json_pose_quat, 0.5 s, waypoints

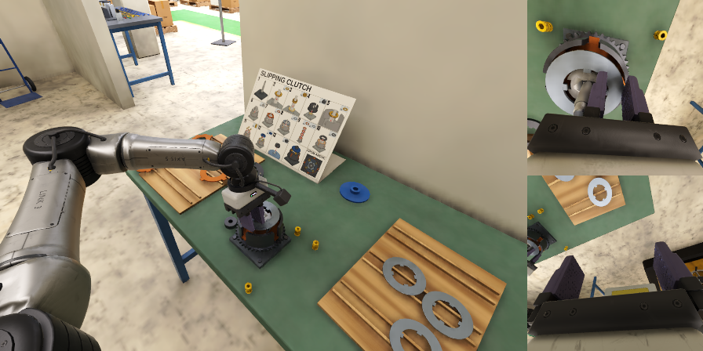R 534 1 436, 0 0 -100, 0 -100 0, 94. L 386 426 127, 4 -26 -97, -97 -24 2, 23. Base. Camera 203 72 613, 39 65 -65, 86 -52 0
{"right": {"position": [0.534, 0.001, 0.436], "rotation": [0.000, 1.000, 0.000, 0.000], "gripper": 0.094}, "left": {"position": [0.386, 0.426, 0.127], "rotation": [0.089, 0.781, -0.611, 0.095], "gripper": 0.023}, "base": [0.000, 0.000, 0.000]}

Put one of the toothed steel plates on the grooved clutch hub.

{"right": {"position": [0.534, 0.001, 0.437]}, "left": {"position": [0.386, 0.426, 0.120], "rotation": [0.093, 0.781, -0.610, 0.094], "gripper": 0.013}}
